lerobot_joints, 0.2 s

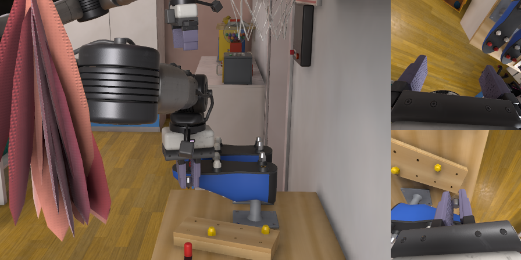R joints 93 33 -104 106 89 -77 -19, 495 -120 140, 1 0 -100, -100 -3 -1, 14. L joints 111 50 -95 94 104 -97 -129, 545 297 361, 5 -4 -100, 13 -99 4, 94. Torso joints 237. Camera 375 -1044 500, 14 95 -27, 99 -15 -1
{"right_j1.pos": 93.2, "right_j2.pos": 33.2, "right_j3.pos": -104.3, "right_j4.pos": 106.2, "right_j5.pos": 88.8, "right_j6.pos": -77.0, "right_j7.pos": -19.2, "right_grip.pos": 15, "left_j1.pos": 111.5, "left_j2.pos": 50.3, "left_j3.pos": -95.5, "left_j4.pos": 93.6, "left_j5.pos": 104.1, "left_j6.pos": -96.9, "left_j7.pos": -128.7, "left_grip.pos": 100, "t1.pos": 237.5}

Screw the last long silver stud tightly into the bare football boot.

{"right_j1.pos": 95.7, "right_j2.pos": 30.6, "right_j3.pos": -102.6, "right_j4.pos": 100.4, "right_j5.pos": 92.9, "right_j6.pos": -79.3, "right_j7.pos": -46.5, "right_grip.pos": 0, "left_j1.pos": 111.5, "left_j2.pos": 50.3, "left_j3.pos": -95.5, "left_j4.pos": 93.5, "left_j5.pos": 104.0, "left_j6.pos": -96.9, "left_j7.pos": -128.8, "left_grip.pos": 100, "t1.pos": 237.8}
